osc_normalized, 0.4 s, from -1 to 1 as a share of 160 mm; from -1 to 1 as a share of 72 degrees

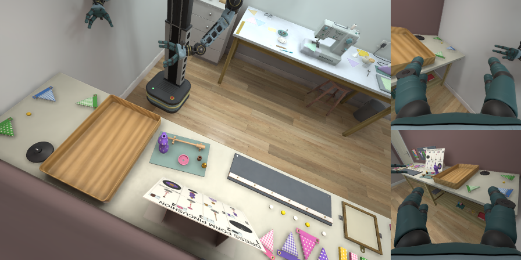R 505 -222 261, 73 66 -19, 65 -75 -10, 112, tips 19 -66 131, 19 66 131, -19 66 131, -19 -66 131. L 505 234 263, 66 -74 -14, -67 -66 33, 112, tips 19 66 131, 19 -66 131, -19 -66 131, -19 66 131. Base. Camera 1274 718 937, -52 -11 -85, -45 88 16

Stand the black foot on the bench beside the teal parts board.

[0.000, 0.000, 0.000, 0.000, 0.000, 0.000, -1.00, 0.000, 0.000, 0.000, 0.000, 0.000, 0.000, 0.000, 0.000, 0.000, 0.000, 0.000, 0.000, 0.000, 0.000, 0.000, 0.000, 0.000, 0.000, -1.00, 0.000, 0.000, 0.000, 0.000, 0.000, 0.000, 0.000, 0.000, 0.000, 0.000, 0.000, 0.000, 0.490, -0.042, 0.082]
